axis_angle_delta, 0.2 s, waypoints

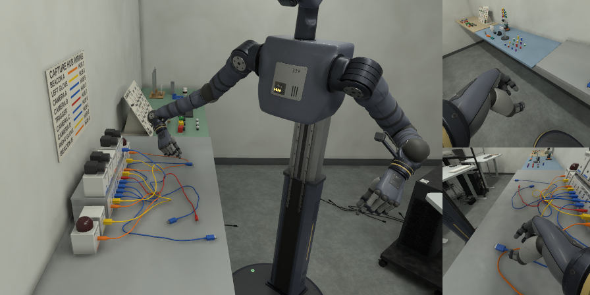R 147 -536 61, -42 45 -79, 74 67 -1, 17, tips 15 25 124, 15 69 126, 6 44 74, -10 40 66, -21 39 59. L 266 370 241, 19 -49 -85, -93 -36 0, 17, tips 15 -24 124, 15 -69 126, 6 -43 74, -9 -40 66, -21 -39 60. Base. Camera 1180 630 776, -69 -60 -40, -67 74 5

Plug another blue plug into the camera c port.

right position: -0.8 0.3 -0.7; rotation: 0.28 -0.35 0.89 0.7; gripper: 1.6; thumb: 0.0 0.0 0.0; index: 0.0 0.0 -0.1; middle: 0.0 0.0 -0.1; ring: 0.0 0.0 0.0; little: 0.0 0.0 0.0
left position: 0.0 0.0 0.0; gripper: 1.7; thumb: 0.0 0.0 0.0; index: 0.0 0.0 0.0; middle: 0.0 0.0 0.0; ring: 0.0 0.0 0.0; little: 0.0 0.0 -0.1
base: 0.0 0.0 0.0
